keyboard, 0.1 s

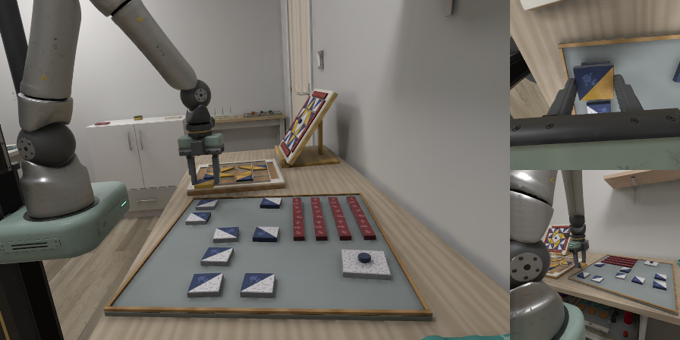R -152 257 849, 0 100 -1, 100 0 -9, 51. Base. Camera 337, -2 27 96, 100 7 0

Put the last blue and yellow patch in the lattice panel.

> d2 f1 w24 x2
